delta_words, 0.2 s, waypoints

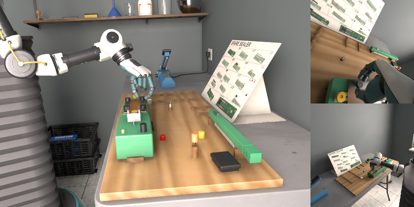R -58 220 909, -1 100 0, 92 0 -38, 24, tips 15 27 124, 23 66 125, 6 67 125, -10 41 64, -22 40 58. Base. Camera 315, -1 27 96, 100 5 0

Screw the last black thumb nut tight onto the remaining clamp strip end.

R right 1 ccw 29t500500500i500501500m500500500r500500502l500500501 B499500500
